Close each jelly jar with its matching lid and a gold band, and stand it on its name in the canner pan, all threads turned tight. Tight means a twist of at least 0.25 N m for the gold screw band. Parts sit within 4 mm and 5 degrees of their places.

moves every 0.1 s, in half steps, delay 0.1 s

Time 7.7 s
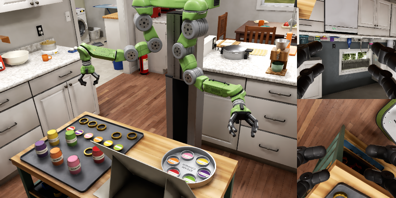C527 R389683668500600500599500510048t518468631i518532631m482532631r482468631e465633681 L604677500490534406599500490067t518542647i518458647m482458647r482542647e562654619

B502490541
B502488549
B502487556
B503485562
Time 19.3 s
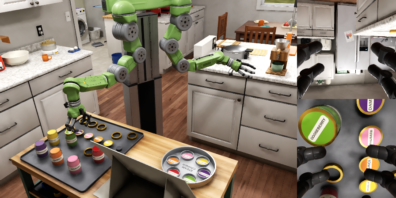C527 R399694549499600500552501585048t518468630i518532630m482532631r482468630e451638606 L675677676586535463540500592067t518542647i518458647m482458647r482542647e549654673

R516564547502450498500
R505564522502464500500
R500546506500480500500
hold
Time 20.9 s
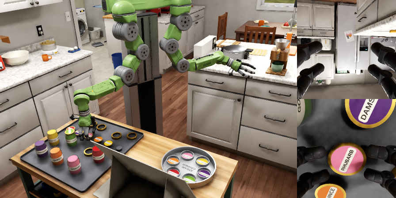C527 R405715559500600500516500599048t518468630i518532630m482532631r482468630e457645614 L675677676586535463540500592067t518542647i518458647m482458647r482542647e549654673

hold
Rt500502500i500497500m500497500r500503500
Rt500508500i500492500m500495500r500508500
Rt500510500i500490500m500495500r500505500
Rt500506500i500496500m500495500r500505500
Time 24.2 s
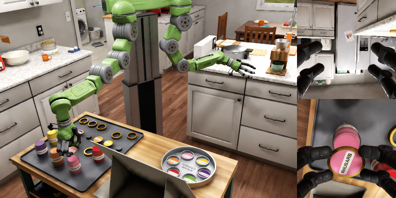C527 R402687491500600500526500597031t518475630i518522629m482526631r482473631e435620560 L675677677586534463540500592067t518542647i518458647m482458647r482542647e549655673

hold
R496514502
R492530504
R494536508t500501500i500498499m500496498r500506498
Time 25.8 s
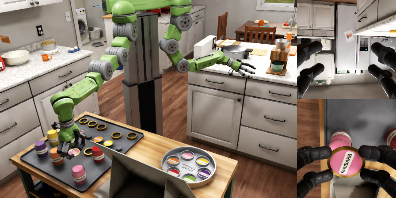C527 R410681478500600501544500590031t518475629i518522629m482526631r482473631e437611550 L675677676586535463540500592067t518542647i518458647m482458647r482542647e549655673

Rt500500501i500499500m500497498r500505498
Rm500497499r500504499
Rt500499500
hold
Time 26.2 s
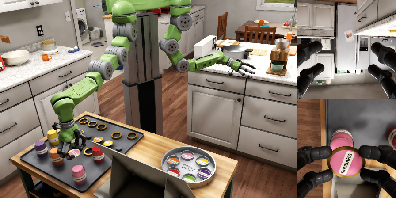C527 R410681478500600500544500590032t518475630i518523629m482526630r482473631e437611550 L674677676586534463540500592067t518542647i518458647m482458647r482542647e549655673

Rr500505499
hold
hold
R502490494r500504498
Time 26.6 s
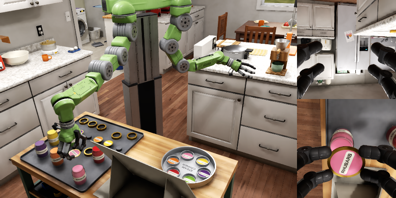C527 R410681478500600500544500590032t518475630i518523629m482526631r482473631e437611550 L675677676586535463540500592067t518542647i518458647m482458647r482542647e549655673

R507480478
R509472476
R507472488
R504482500t500501500i500498500m500496498r500505498
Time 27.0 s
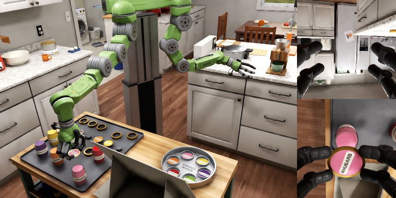C527 R411677474500600500544500590032t518475630i518523629m482526631r482473631e437605546 L675677676586535463540500592067t518542647i518458647m482458647r482542647e549655673

R502488502i500497499m500495498r500506498
hold
Rt500499500i500499500m500497499r500504499
R500498504t500499500
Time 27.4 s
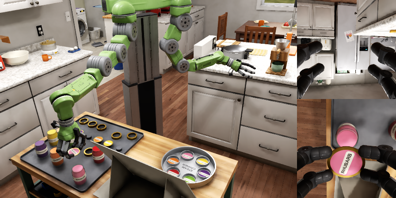C527 R411676474500600500544500590031t518475630i518522629m482526630r482473631e437605546 L675677676586534463540500592067t518542647i518458647m482458647r482542647e549655673

R502500502 L500504502
R502512502e500514500 L502514502e500514500
R502528504e500532500 L502530502e500532500
R500544504e500544500 L502546504e500544500
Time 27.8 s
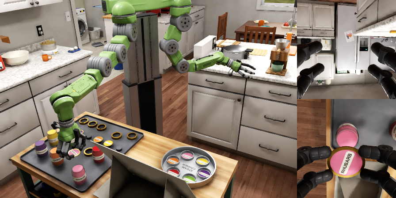C527 R411679474500600500544500590032t518474630i518522629m482526631r482473631e437608546 L675680676586535463540500592067t518542647i518458647m482458647r482542647e549658673

R500550502e500546498 L500554504e500546500
R500552502e500546498 L500554502e500548500
R500546504e500548500 L500550502e500548500
R502536504e502546500 L502540502e500546500
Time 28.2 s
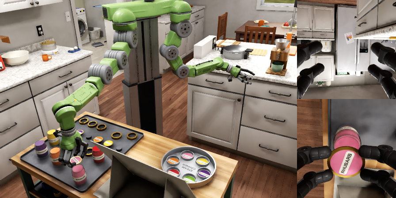C527 R411690474500600500544500590032t518474630i518522629m482526631r482473631e437618546 L675691676586535463540500592067t518542647i518458647m482458647r482542647e549667673

R502520504e502534500 L500524504e500534500
hold
hold
hold
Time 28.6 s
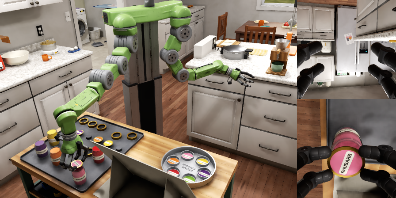C527 R411693474500600500544500590032t518474630i518522629m482526631r482473631e437622546 L675693676586534463540500592067t518542647i518458647m482458647r482542647e549672673

hold
L502502502
R500504504
R500514504
R500520506
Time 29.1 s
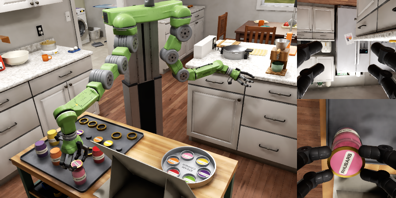C527 R411694474500600500544500590032t518474630i518522629m482526631r482473631e437622546 L675694676586535463540500592067t518542647i518458647m482458647r482542647e549672673

R500518504
R500514504
R500506502
R502504504
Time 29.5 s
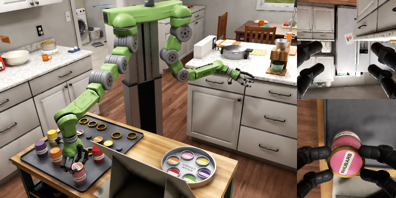C527 R411698474500600500544500590032t518474630i518522629m482526631r482473631e437623546 L675694676586534463540500592067t518542647i518458647m482458647r482542647e549672673

hold
hold
Rt500501500r500505499
Ri500498499m500496498r500506498
Ri500499500m500497499r500505499
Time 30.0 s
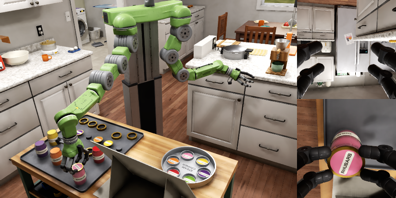C527 R411698474500600500544500590032t518475630i518523630m482526630r482473631e437623546 L675694676586535463540500592067t518542647i518458647m482458647r482542647e549672673

Rt500497500i500503500m500500499r500501499
Rt500494501i500508501m500504500r500496500
Rt500493501i500509501m500506500r500495500
Rm500506501r500494501
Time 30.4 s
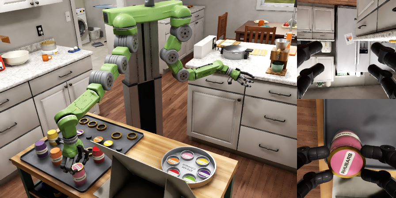C527 R411698474500600500544500590043t518470631i518528630m482529630r482472630e437624546 L675694676586535463540500592067t518542647i518458647m482458647r482542647e549672673

Rt500498500r500494501
R500496502m500501500r500498500
hold
Rr500501500
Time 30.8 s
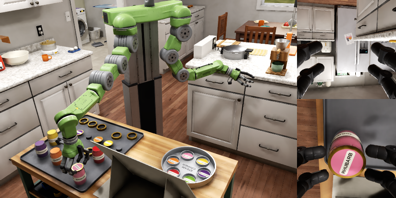C527 R411698474500600500544500590048t518468631i518532630m482532630r482468630e437623546 L675694676586535463540500592067t518542647i518458647m482458647r482542647e549672673

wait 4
R502496506
hold
hold
hold
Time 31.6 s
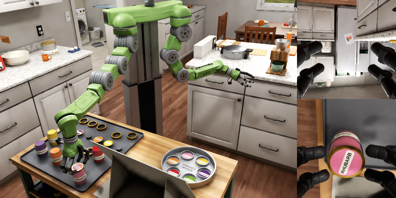C527 R411698474500600500544500590048t518468631i518532630m482532630r482468630e437624547 L675694676586535463540500592067t518542647i518458647m482458647r482542647e549672673

R500494502 L500496502
R500480502e498476496 L500482502e500484500
R500462504e500460498 L500466502e500464500
R502446504e500450500 L502452504e502450500
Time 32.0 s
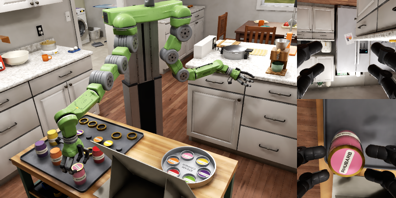C527 R411697474500600500544500590048t518468631i518532630m482532630r482468630e437623546 L675692676586535463540500592067t518542647i518458647m482458647r482542647e549671673

R502444506e500450500 L502448504e500448500
R502444504e500450498 L502446504e500450500
R502454504e500452498 L500454502e500454500
R500466502e500462496 L500470502e500462500
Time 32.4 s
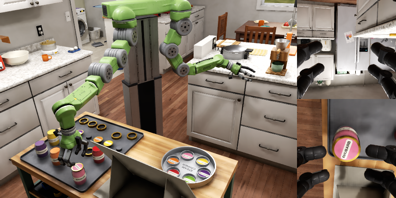C527 R411686474500600500544500590048t518468631i518532630m482532630r482468630e437612547 L675682676586534463540500592067t518542647i518458647m482458647r482542647e549661673

L500488502
hold
hold
hold
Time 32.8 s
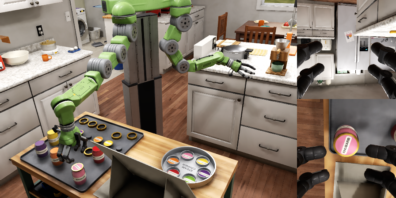C527 R411682474500600500544500590048t518468631i518532630m482532630r482468630e437608546 L675678676586535463540500592067t518542647i518458647m482458647r482542647e549656673

R502496504
R504496510
R511496529e511550527
R518498551
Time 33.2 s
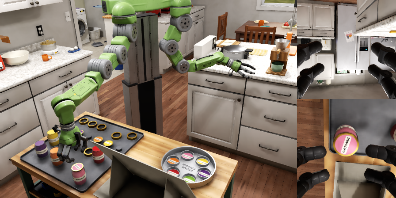C527 R412682476500600500544500590048t518468631i518532630m482532630r482468630e438612549 L675678676586535463540500592067t518542647i518458647m482458647r482542647e549656673

R529498575
R536498594502498500500
R541498606
R541498610
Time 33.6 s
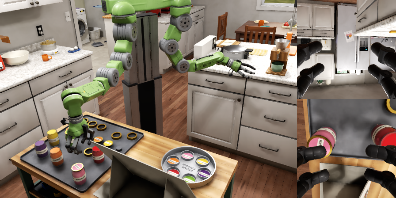C527 R418681493499600499543501590048t518468631i518532630m482532630r482468630e445629566 L675678676586535463540500592067t518542647i518458647m482458647r482542647e549655673

R541500610
R541502612
R543508610504498498500
R541516608
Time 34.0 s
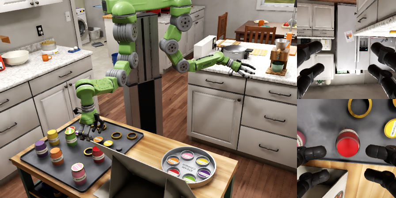C527 R427682515499600499543501590048t518468631i518532630m482532630r482468630e452637586 L675678676586535463540500592067t518542647i518458647m482458647r482542647e549655673

R539534604
R536554596502498498500
R528576579
R521590561
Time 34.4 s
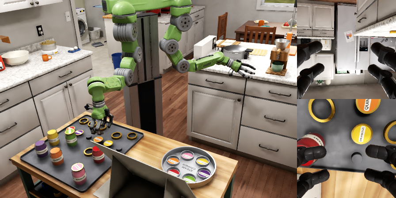C527 R434691534500600499542501591048t518468631i518532630m482532630r482468630e459645605 L675678677586535463540500592067t518542647i518458647m482458647r482542647e549655673

R514588539
R507574518502498500500
R502546506
R500520502500500500500
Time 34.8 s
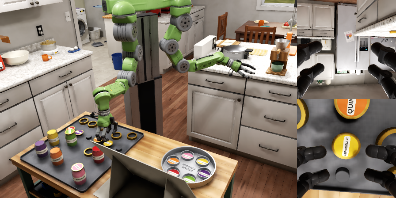C527 R436707539500600500541500591048t518468631i518532630m482532630r482468630e461651611 L675678676586535463540500592067t518542647i518458647m482458647r482542647e549655673

hold
hold
hold
hold
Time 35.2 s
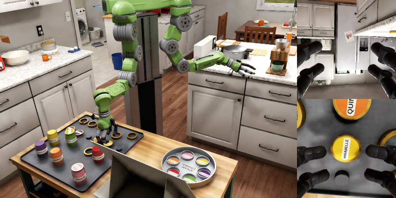C527 R436707539500600500541500591048t518468631i518532630m482532630r482468630e461651611 L675678677586535463540500592067t518542647i518458647m482458647r482542647e549655673

hold
R496500500
hold
R498500500
hold
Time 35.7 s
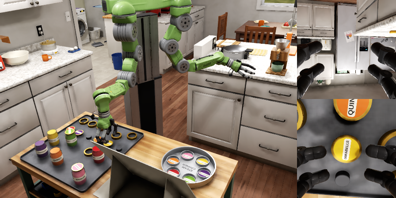C527 R436707539500600500541500591048t518468631i518532630m482532630r482468630e461651611 L675678676586535463540500592067t518542647i518458647m482458647r482542647e549655673

hold
R500514502
R498526502
R498534502
R498532500
R500526502
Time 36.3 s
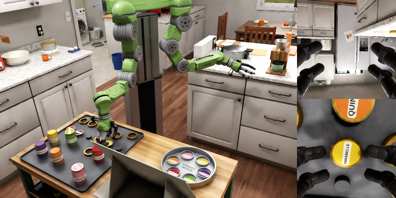C527 R436712539500600500541500591048t518468631i518532630m482532630r482468630e461653611 L675678676586535463540500592067t518542647i518458647m482458647r482542647e549655673

R500516502
hold
hold
hold
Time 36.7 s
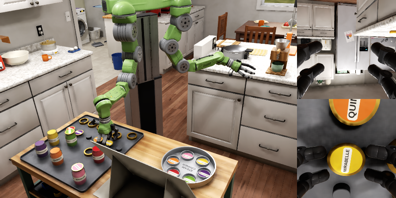C527 R436715539500600500541500591048t518468631i518532630m482532630r482468630e461654612 L675678676586535463540500592067t518542647i518458647m482458647r482542647e549655673

R498500500t500505500i500495500m500494500r500506500
Rt500510500m500490500r500510500
Ri500495500m500495500r500505500
Rt500504500i500495500m500495500r500505500
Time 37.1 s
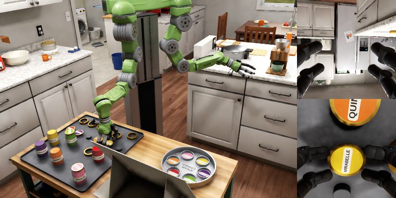C527 R436715539500600500541500591036t518475631i518527630m482526631r482475631e461654611 L675678676586535463540500592067t518542647i518458647m482458647r482542647e549655673

Rt500497500i500495500m500500501r500503500
R500500502t500498499i500498499m500497499r500502499
Rt500502498i500496498m500495498r500505498
Ri500496498
R500486500500502500500t500501500i500498499m500497499r500504499
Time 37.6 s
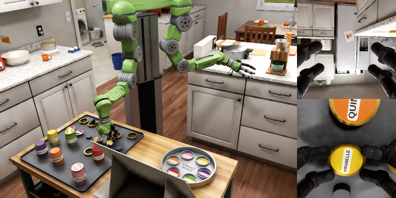C527 R436715539500600500541500591036t518474630i518526630m482525631r482476630e461654612 L675678677586535463540500592067t518542647i518458647m482458647r482542647e549655673

R498460500500504500500t500501500
R492428502500510500500
R480402503500516500500i500497499
R462394506500522500500t500501499m500496498r500504498
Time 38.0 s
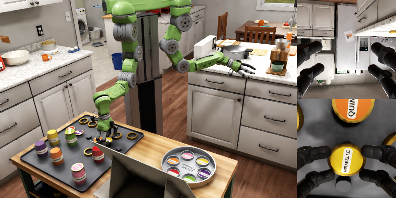C527 R435706539500600500546500589035t518474630i518525630m482525630r482476631e461650611 L675678676586535463540500592067t518542647i518458647m482458647r482542647e549655673

R438402509502524500500t500502499i500496499r500505498
R415422510502524500500m500495498
R395446511502524500500
R385468513502522500500
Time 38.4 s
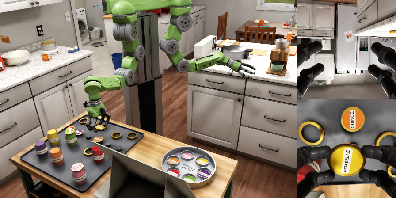C527 R421687541500600499560501580035t518474630i518525630m482525630r482476630e456643606 L675678677586535463540500592067t518542647i518458647m482458647r482542647e549655673

R379484514502522500500
R379494514500524500500
R379500514500524502500
R379500514500524502500
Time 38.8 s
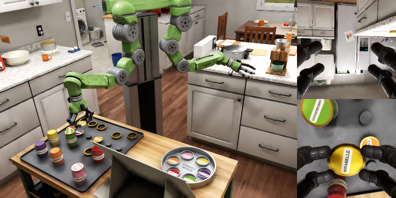C527 R400685543501600500570499571035t518474630i518525630m482525630r482476630e447641600 L675678676586534463540500592067t518542647i518458647m482458647r482542647e549655673

R377500516500524502500
R379500516500524502500
R381500515500524502500
R395504513500520504500
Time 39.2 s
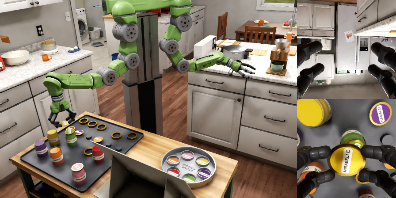C527 R373685546501600501582498557035t518474630i518525630m482525630r482476630e428636593 L675678676586534462540500592067t518542647i518458647m482458647r482542647e549655673

R419512510498514504500
R452514508498508504500
hold
R498500502500502502500
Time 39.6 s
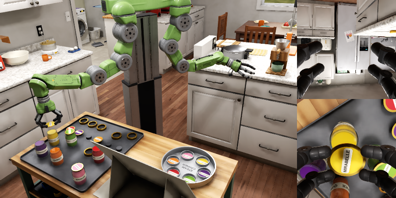C527 R358687548501600500587499549035t518474630i518525630m482524630r482476630e421634591 L674678676586534463540500592067t518542647i518458647m482458647r482542647e549655673

hold
hold
R500516502
R500532504
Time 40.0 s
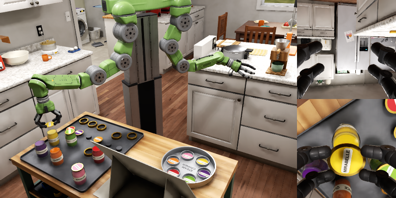C527 R358687548500600500588500548035t518474630i518525630m482524630r482476630e421634591 L675678676586535463540500592067t518542647i518458647m482458647r482542647e549655673

R500540504
R500538504
R500530502
R502520502
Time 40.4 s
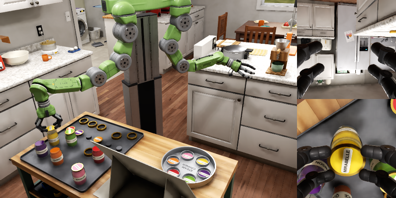C527 R358695549500600501588499548035t518474630i518525630m482524630r482476630e421637592 L674678676586534463540500592067t518542647i518458647m482458647r482542647e549655673

R502510502
R502506502t500501499i500498499m500497499r500504498
hold
hold
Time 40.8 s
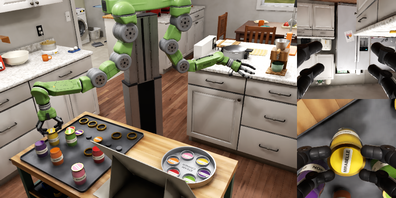C527 R358698549500600500588500548035t518474630i518525630m482525630r482476630e421638592 L675678676586534463540500592067t518542647i518458647m482458647r482542647e549655673

Rt500501500
hold
hold
R504498500
hold
